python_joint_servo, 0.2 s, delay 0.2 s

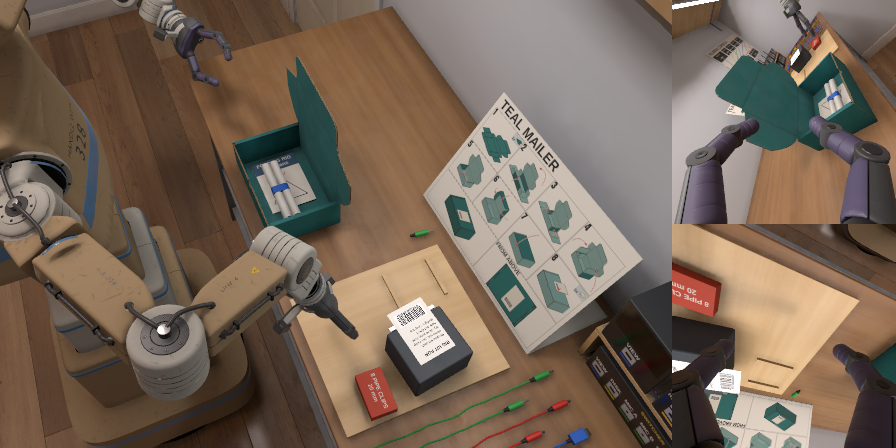R joints 102 71 -108 106 -65 -5 15, 407 -434 857, 27 7 -96, -32 95 -2, 101, tips 0 -60 146, 0 58 147. L joints 43 67 -69 108 -6 29 92, 406 165 941, 32 -94 -14, -59 -8 -80, 51, tips 0 34 146, 0 -33 147. Torso joints 459. Base. Camera 224 -897 1910, 21 50 -84, 91 -40 -1
right.servo_j([1.772, 1.242, -1.882, 1.846, -1.138, -0.083, 0.261])
right.gripper.move(0.101)
right.move_thumb(0.000, -0.060, 0.146)
right.move_index(0.000, 0.058, 0.147)
left.servo_j([0.745, 1.161, -1.200, 1.888, -0.111, 0.510, 1.608])
left.gripper.move(0.051)
left.move_thumb(0.000, 0.034, 0.146)
left.move_index(0.000, -0.033, 0.147)
torso.move(0.459)
base.move(0.000, 0.000, 0.000)

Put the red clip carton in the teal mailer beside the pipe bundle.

right.servo_j([1.737, 1.378, -1.850, 1.570, -1.114, -0.040, 0.176])
right.gripper.move(0.102)
right.move_index(0.000, 0.059, 0.147)
left.servo_j([0.745, 1.160, -1.200, 1.887, -0.112, 0.510, 1.608])
